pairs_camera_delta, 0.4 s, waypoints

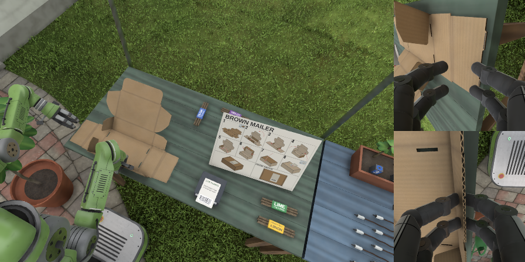R -366 157 1067, -15 32 93, -41 84 -36, 0, tips 18 -5 144, 18 7 145, -18 10 143, -18 -3 144. L -636 -38 1165, 68 53 50, -64 10 76, 30, tips 18 23 147, 18 -23 147, -18 -22 147, -18 23 147. Base. Camera 1079, 3 -48 -88

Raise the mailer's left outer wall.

R: position x=+0 y=+2 z=-1 rotation rx=+0.6 ry=+0.2 rz=+0.1 thumb thumb_x=+0 thumb_y=+26 thumb_z=-18 index index_x=+0 index_y=-39 index_z=-27 middle middle_x=+0 middle_y=-25 middle_z=-13 ring ring_x=+0 ring_y=+38 ring_z=-33 | L: position x=-5 y=-4 z=-1 rotation rx=+0.2 ry=+0.5 rz=-0.4 grip=+1 thumb thumb_x=+0 thumb_y=+0 thumb_z=+0 index index_x=+0 index_y=+0 index_z=+0 middle middle_x=+0 middle_y=+1 middle_z=+0 ring ring_x=+0 ring_y=+0 ring_z=+0 | base forward=+0 left=+0 turn_left=+0.0
